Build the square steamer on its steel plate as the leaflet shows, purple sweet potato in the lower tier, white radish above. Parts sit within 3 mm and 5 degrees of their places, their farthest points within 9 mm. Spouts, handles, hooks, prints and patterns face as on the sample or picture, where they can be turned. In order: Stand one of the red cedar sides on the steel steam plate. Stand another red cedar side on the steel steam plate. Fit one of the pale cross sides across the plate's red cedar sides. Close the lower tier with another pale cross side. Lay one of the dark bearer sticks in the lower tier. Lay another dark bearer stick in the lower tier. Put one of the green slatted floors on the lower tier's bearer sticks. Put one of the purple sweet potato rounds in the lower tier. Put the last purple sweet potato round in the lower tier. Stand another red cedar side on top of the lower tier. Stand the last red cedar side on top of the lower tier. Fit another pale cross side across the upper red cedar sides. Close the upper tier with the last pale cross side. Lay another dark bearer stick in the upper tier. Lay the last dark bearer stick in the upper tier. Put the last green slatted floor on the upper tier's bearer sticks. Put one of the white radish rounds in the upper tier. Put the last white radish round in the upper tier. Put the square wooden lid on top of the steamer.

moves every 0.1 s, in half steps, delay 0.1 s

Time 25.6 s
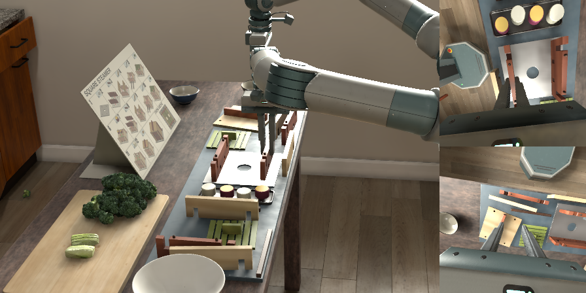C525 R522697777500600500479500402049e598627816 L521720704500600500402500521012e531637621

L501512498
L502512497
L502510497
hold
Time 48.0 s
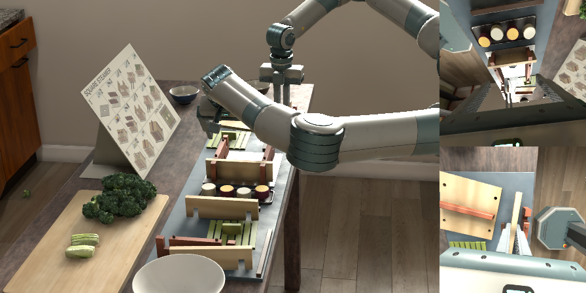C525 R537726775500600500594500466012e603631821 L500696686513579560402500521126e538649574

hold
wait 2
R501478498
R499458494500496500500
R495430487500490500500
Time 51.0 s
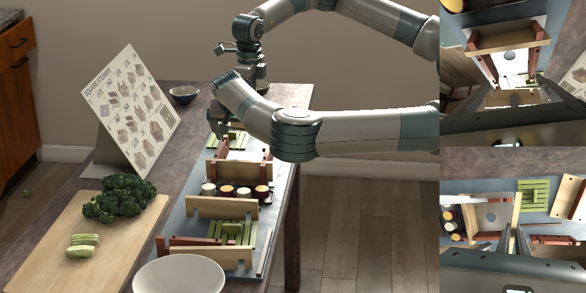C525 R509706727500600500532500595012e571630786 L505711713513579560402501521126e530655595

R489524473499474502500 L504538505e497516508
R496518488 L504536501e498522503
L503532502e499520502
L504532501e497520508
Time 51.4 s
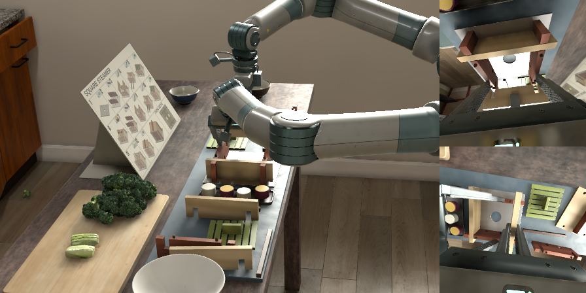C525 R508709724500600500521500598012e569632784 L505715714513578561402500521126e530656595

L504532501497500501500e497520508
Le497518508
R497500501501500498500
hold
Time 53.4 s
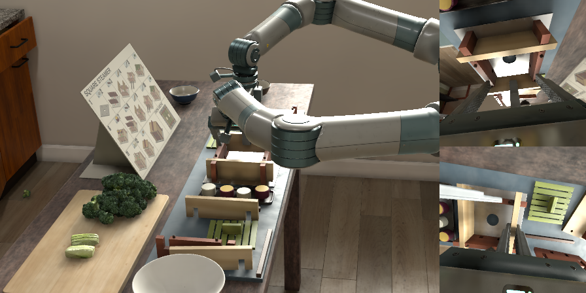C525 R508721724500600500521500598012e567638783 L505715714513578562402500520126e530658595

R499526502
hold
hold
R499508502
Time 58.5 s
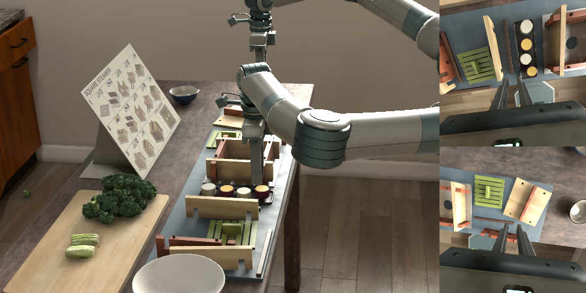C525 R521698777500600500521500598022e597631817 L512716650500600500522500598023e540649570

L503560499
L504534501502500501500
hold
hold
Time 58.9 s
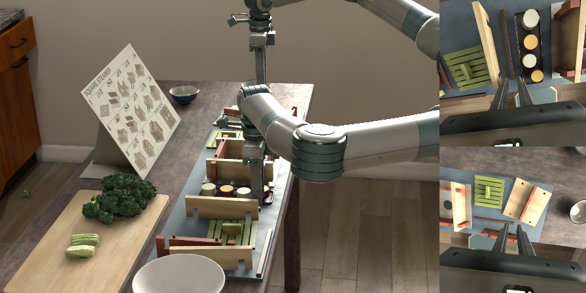C525 R521697777500600500521500598022e597631817 L512726650500600500522500598023e540654570

hold
L500508500
L500518500
L501526498
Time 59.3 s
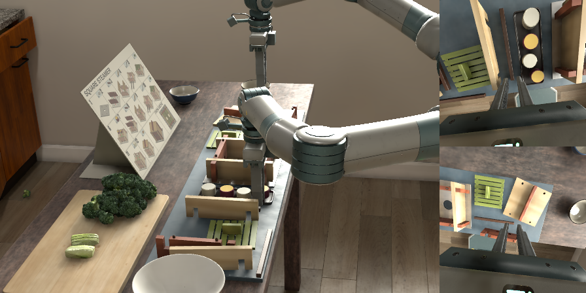C525 R521697777500600500521500598022e597631817 L512727650500600500522500598023e540654570

L503526499
L503520499
L503514499
L501508498
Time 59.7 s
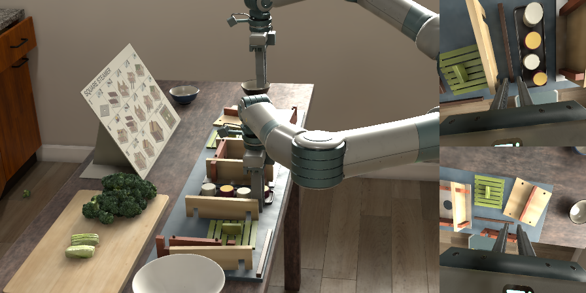C525 R521697777500600500521500598022e597631817 L512731650500600500522500598023e539657570

hold
hold
L502498501500500500477
hold
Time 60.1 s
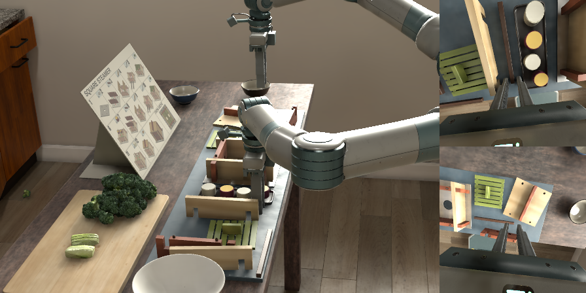C525 R521697777500600500521500598022e597631817 L512732650500600500522500598010e539657570

hold
hold
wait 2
L504480501e498486506
L508460503
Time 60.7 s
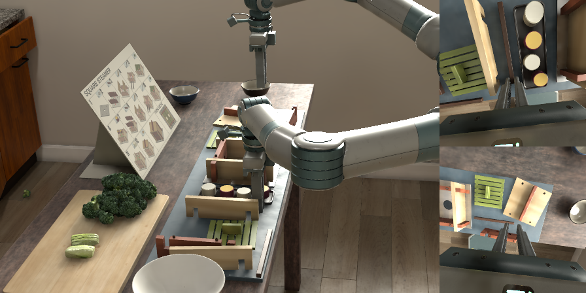C525 R521697777500600500521500598022e597631817 L512732650500600500522500598010e539657570

L521438512
L535426524
L557426541
L578432555
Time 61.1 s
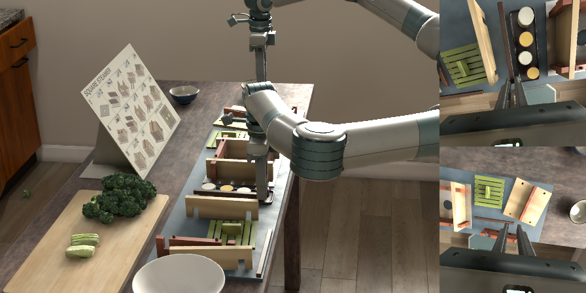C525 R521697777500600500521500598022e597631817 L517720654500600500522500598010e539650572

L595448567e484458552
L603462572
L604474575
L605480576
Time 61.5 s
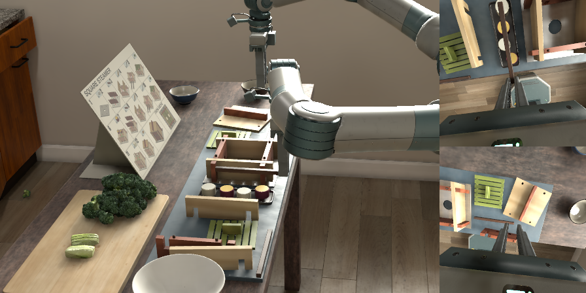C525 R521697777500600500521500598022e597631817 L533713666500600500522500598010e536643582

L605482576501498498500
L607484574e482472591
L608484576e484470598
L608486576e489468606
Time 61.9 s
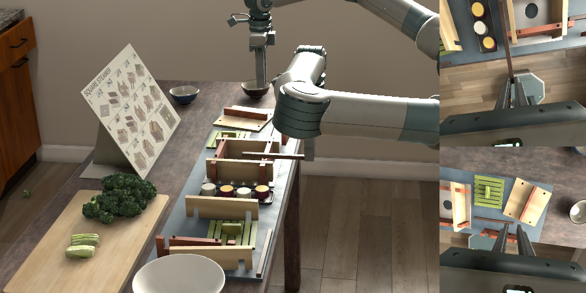C525 R521697777500600500521500598022e597631817 L551710680500600500521500598010e533638597

L607492577
L607500574
L603516572
L595534567
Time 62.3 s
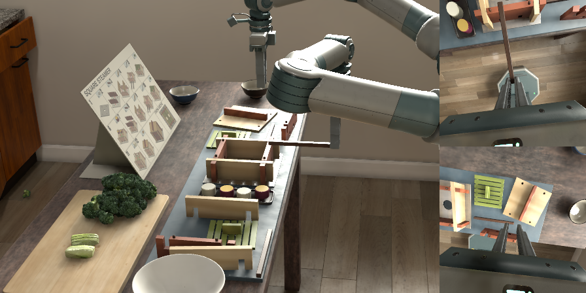C525 R521698777500600500521500598022e597631817 L569710693500600500521500598010e532633618

L568566549
L534590528e491556559
L497590512
L471570507
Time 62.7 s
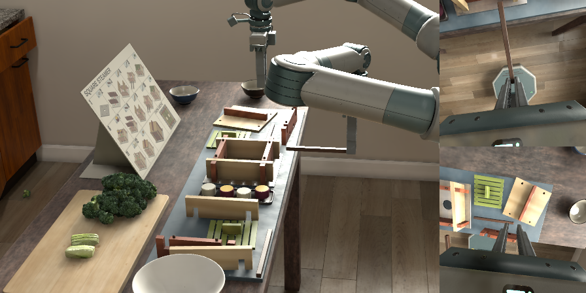C525 R521698778500600500521500598022e597631817 L577723700501600500521500598010e531641631

L461538508
L462516506
L474502502
hold
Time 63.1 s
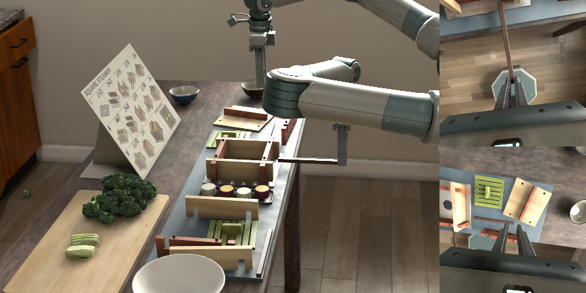C525 R521698777500600500521500598022e597631817 L571729702501600500521500598010e529645629

R502498497
L501498498
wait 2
L496498499
L493498500
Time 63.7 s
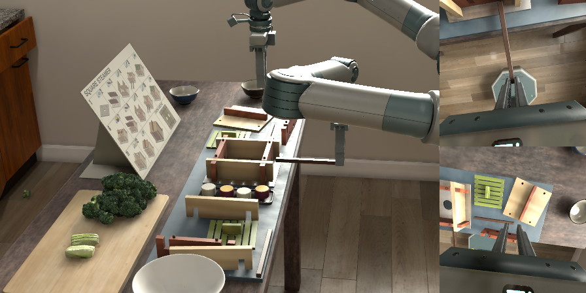C525 R521698777500600500521500598022e597631817 L571729702500600500521500598010e529645629

L488498499
L488498499
L487498501
L487498501
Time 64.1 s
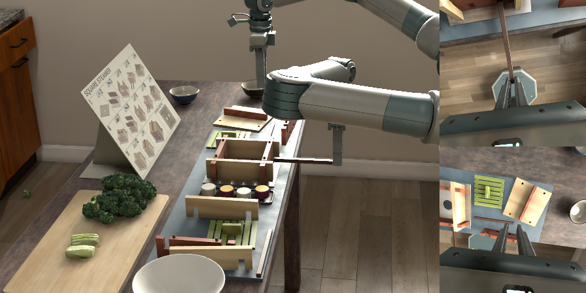C525 R521698777500600500521500598022e597631817 L568728702501600500521500598010e529646628

L490498500
hold
hold
hold
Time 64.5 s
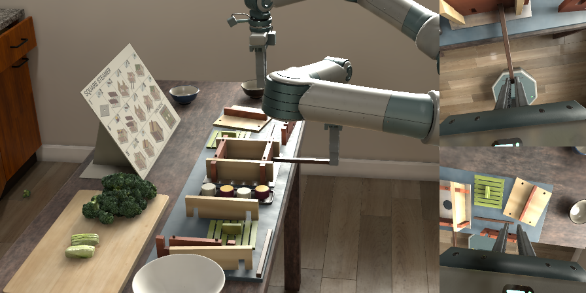C525 R521698777500600500521500598022e597631817 L567728702500600500521500598010e529646628

hold
hold
hold
L502498497
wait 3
L482498502
L459498506
L434498511
L421498514
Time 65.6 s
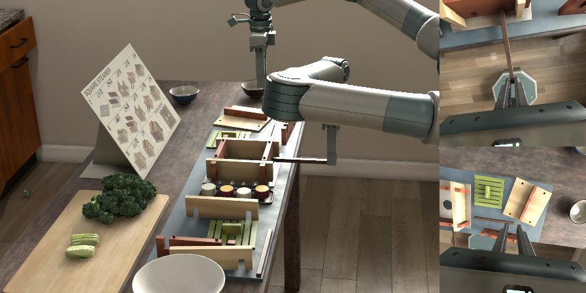C525 R522698777500600500521500598022e597631817 L563728703501600500521500598010e529647626

L409498516e499504487
L407498517
L414498517
L425498515
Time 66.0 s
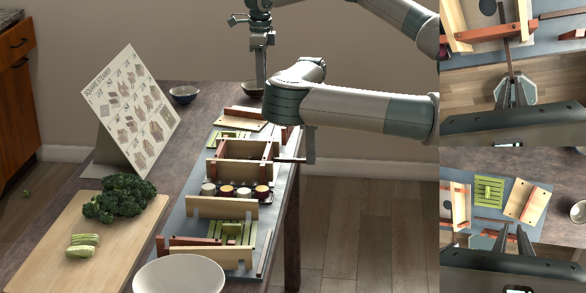C525 R521698777500600500521500598022e597631817 L547728706501600500521500598010e529648624

L443498510
L457498507
L476498503
hold
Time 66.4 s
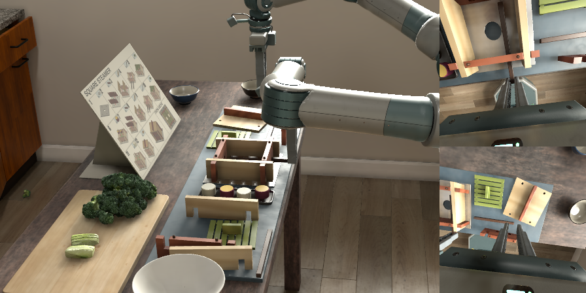C525 R521698777500600500521500598022e597631817 L537728708501600500521500598010e529649624

hold
hold
hold
L498498499
L496496499
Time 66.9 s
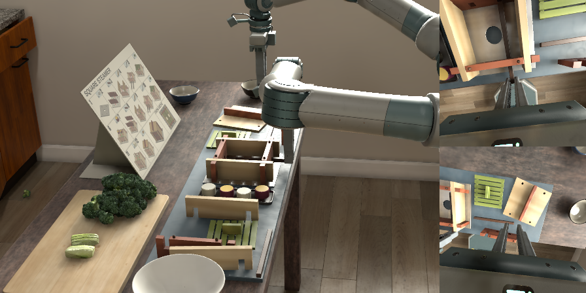C525 R521698777500600500521500598022e597631817 L536728709501600500521500598010e529649625

L490496500
L487496501
L487498501
L487498501
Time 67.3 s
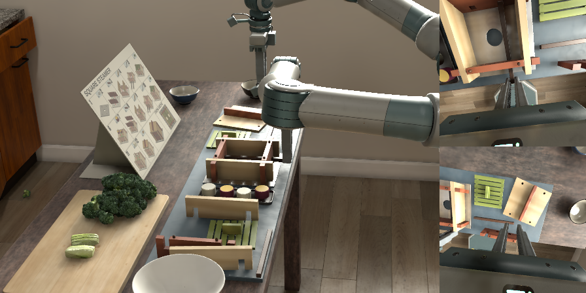C525 R521698777500600500521500598022e597631817 L534728709501600500521500598010e529649625

L487498501
L487498501
L487498501
L487496501
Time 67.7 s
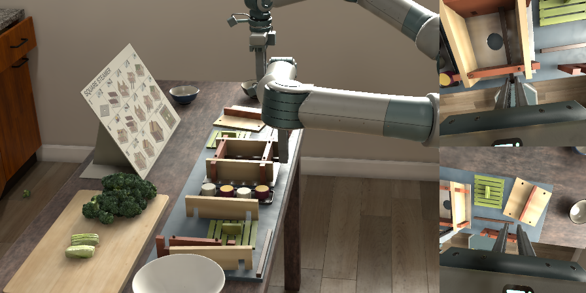C525 R521698777500600500521500598022e597631817 L532728710501600500521500598010e528650625

L487496501
L488496499
L487498501
L487498501
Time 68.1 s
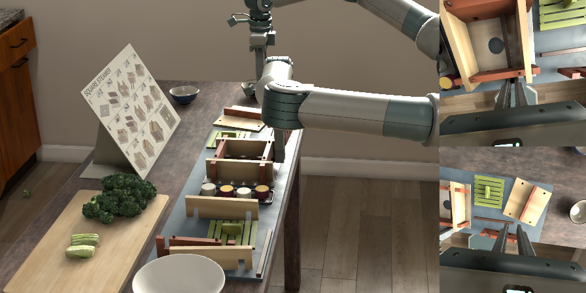C525 R521698777500600500521500598022e597631817 L529728710501600500521500598010e528650625

L487498501
L490496500
L496496499
hold
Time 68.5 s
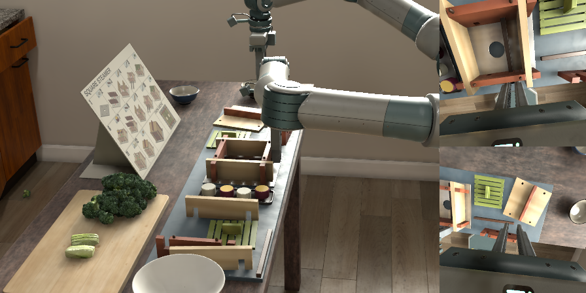C525 R521698777500600500521500598022e597631817 L527728710501600500521500598010e528650626

hold
L501498498502500501510
hold
hold
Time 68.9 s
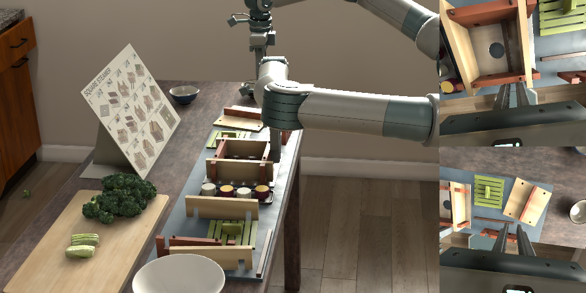C525 R521698777500600500521500598022e597631817 L527728711500600501521499598020e528650626

hold
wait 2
L502476497e502482504
L502452497
L501422498
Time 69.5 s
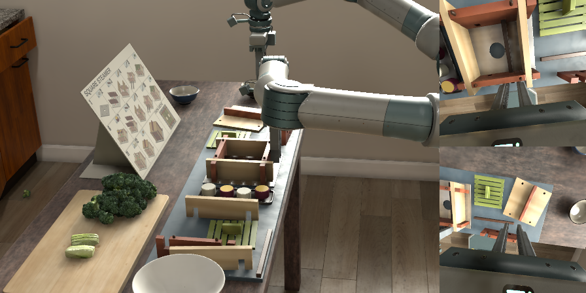C525 R521698777500600500521500598022e597631817 L527725710500600501521499598020e529648625

L502410494
L495412468
L487428433500500500503e507462440
L478458401e506478410
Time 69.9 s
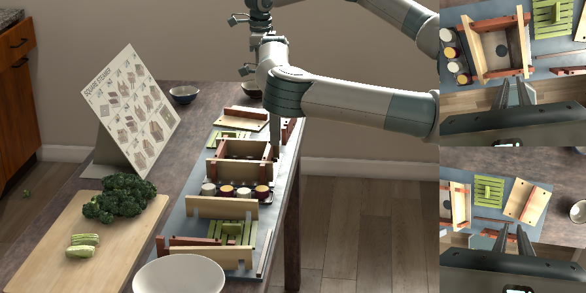C525 R522698778500600500521500598022e597631817 L526711706500600501521499598023e530640620

L476484382e506496395
L473502376e507512389
L472510373e511520387
L472512373e517518389
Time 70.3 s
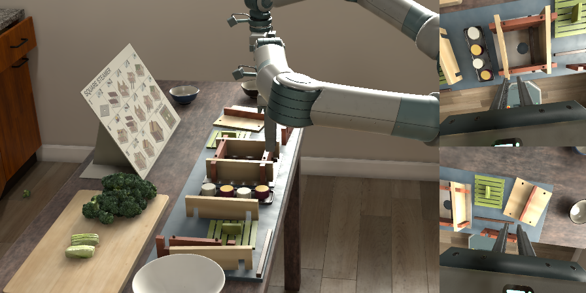C525 R521698777500600500521500598022e597631817 L521709686500600501521499598023e532640601

L474512371
L472510373
L472510373
L474510374e537520399
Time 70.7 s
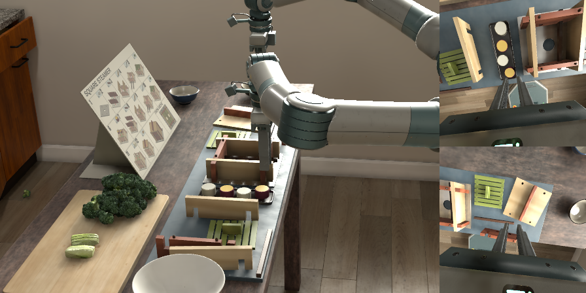C525 R521698777500600500521500598022e597631817 L516712664500600501521499598023e537643580

L474512374e542516403
L474510374497500501500
L473510376
L471510374
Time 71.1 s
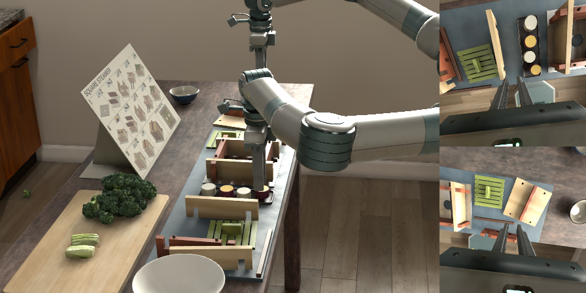C525 R521698777500600500521500598022e597631817 L511714642500600501521499598023e545646563

L471512374
L473510376e552518427
L473510376e553512432
L473510376
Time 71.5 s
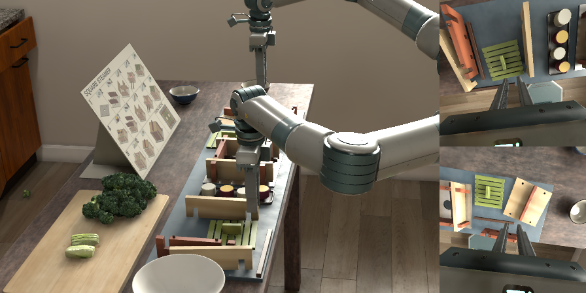C525 R521698777500600500521500598022e597631817 L506716620500600501521499598023e554650549

L474512381
L479522399
L485532425
L493542457
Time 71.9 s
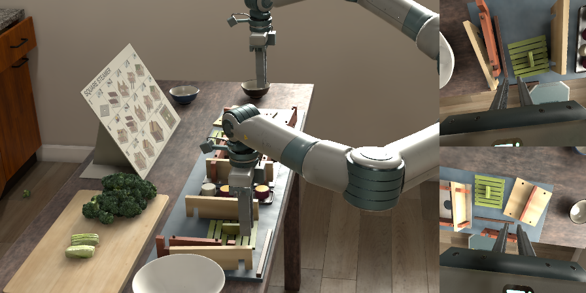C525 R521697777500600500521500598022e597631817 L502720602500600501521499598023e562654541

L498542482
L499530497
L502514501
hold
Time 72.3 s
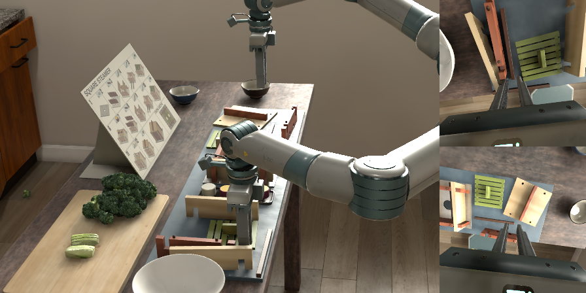C525 R521698777500600500521500598022e597631817 L501726599500600500521500598023e563656540

hold
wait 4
L502496504
hold
hold
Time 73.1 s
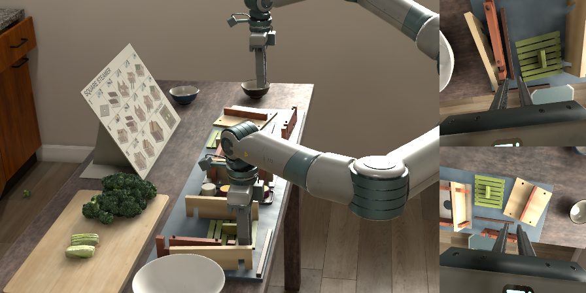C525 R521697777500600500521500598022e597631817 L501726600500600500521500598023e562656540

L502498501
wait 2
L503508499
L503518499
L503526499
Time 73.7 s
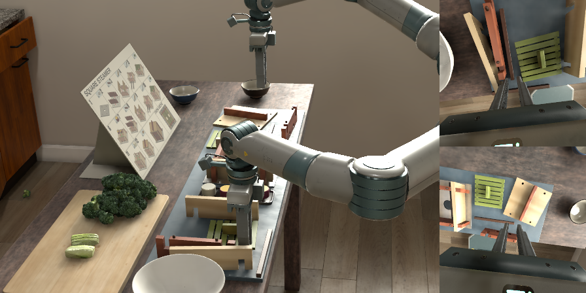C525 R521698777500600500521500598022e597631817 L501727600500600500521500598023e562657540

L502526501
L502522501
L500516500
hold
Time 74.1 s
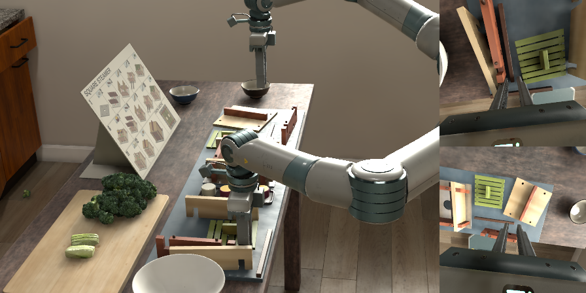C525 R521698777500600500521500598022e597631817 L501731600500600500521500598023e562658540

hold
hold
L503498502500500500477
Le494494506
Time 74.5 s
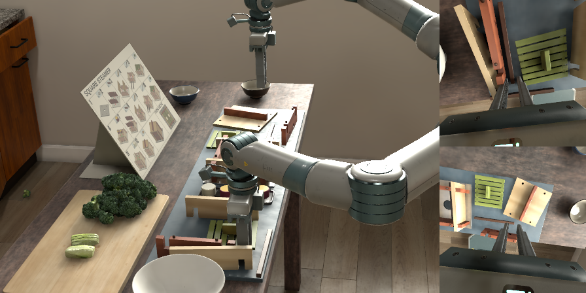C525 R521698777500600500521500598022e597631817 L501732600500600500521500598023e562659540

hold
L503498499
hold
hold
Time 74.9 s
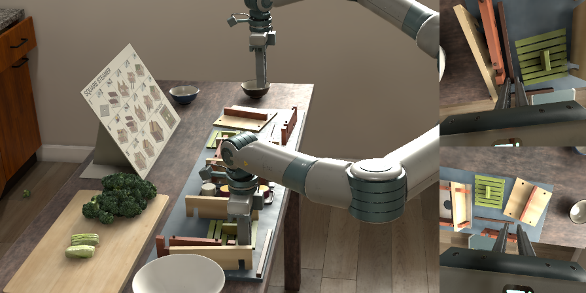C525 R521698777500600500521500598022e597630817 L501732600500600500521500598010e562658540

hold
hold
L503478502
L507458507
L519434522
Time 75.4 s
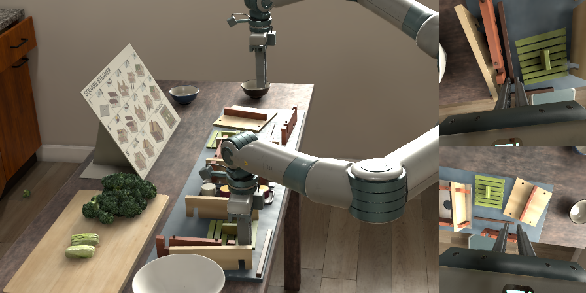C525 R521698777500600500521500598022e597630817 L502729600500600500521500598010e562657540

L533424537
L553426560
L570436579e485468519
L583454592
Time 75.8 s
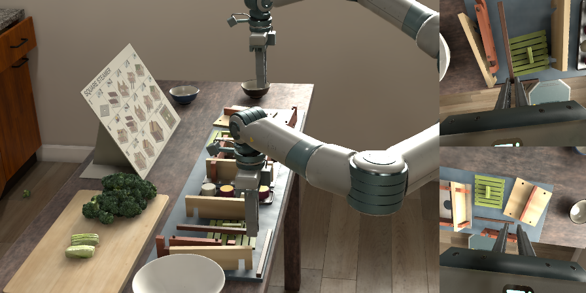C525 R521697777500600500521500598022e597630817 L509717609499600500521500598010e561652541

L590468599
L590478602
L592484603
L592486603e455476556
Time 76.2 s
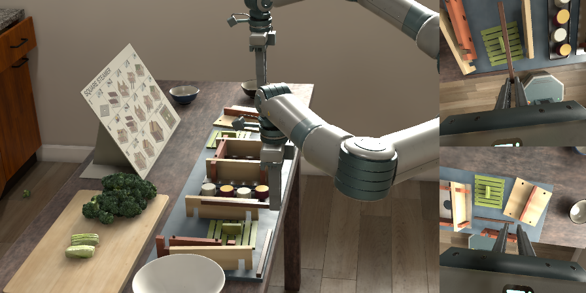C525 R521697777500600500521500598022e597630817 L524713626499600499521501598010e556648547

L594486604e451472566
L592486603e447470578
L592488603e446470587
L592488603e446470594
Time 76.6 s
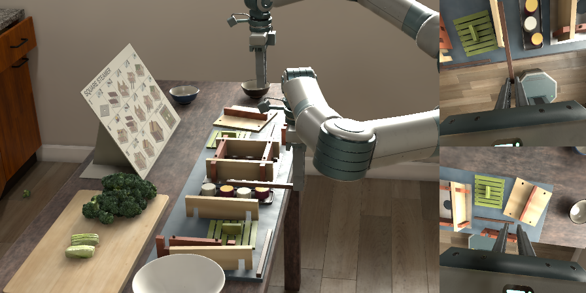C525 R521698777500600500521500598022e597630817 L540711644500600499521501598010e547643560

L592486603e447468607
L592486603e450466613
L592488603e453468623
L590494602e459470632
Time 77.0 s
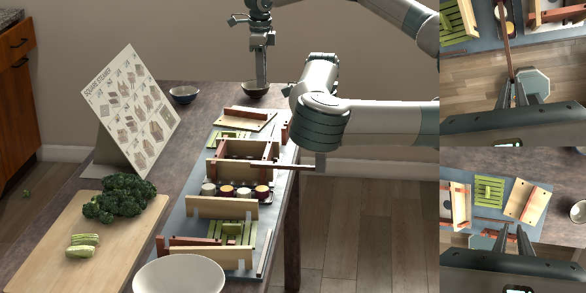C525 R521698777500600500521500598022e597630817 L555709662500600500521501598010e538636580

L590500602e465474641
L589514601e470482644
L583532595
L564566570
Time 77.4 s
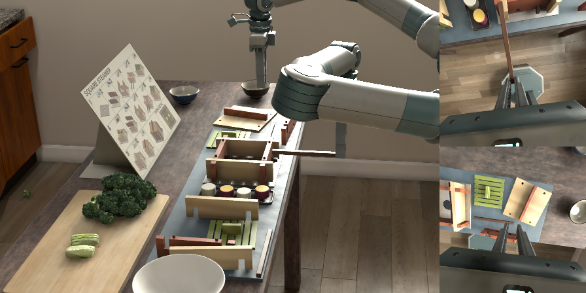C525 R521698777500600500521500598022e597630817 L570711680500600499521501598010e533632605

L536592543
L501594520503498499500
L474576509
L461544508
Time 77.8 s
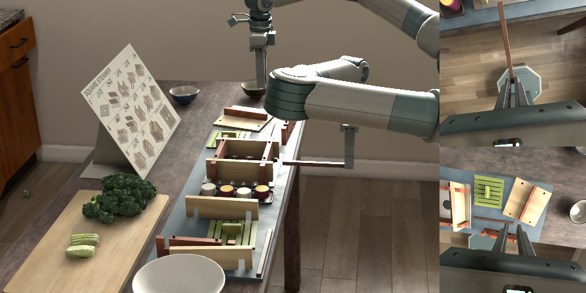C525 R521698777500600500521500598022e597630817 L573726686501600500520500598010e529643615

L462518506
L473502504
L487498501
hold
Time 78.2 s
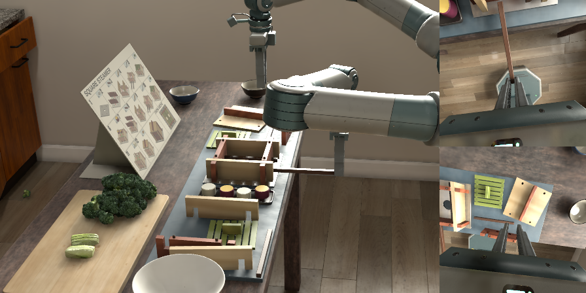C525 R521698777500600500521500598022e597630817 L567728687500600500520500598010e529645613

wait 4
L502500494
hold
hold
hold
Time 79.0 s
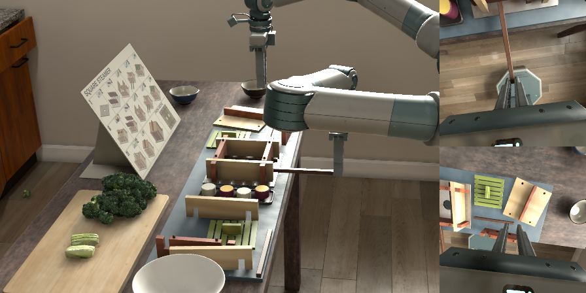C525 R521698777500600500521500598022e597630817 L567729687500600500520500598010e529646613

hold
L498498499500502500500
L494498501
hold
L498498499
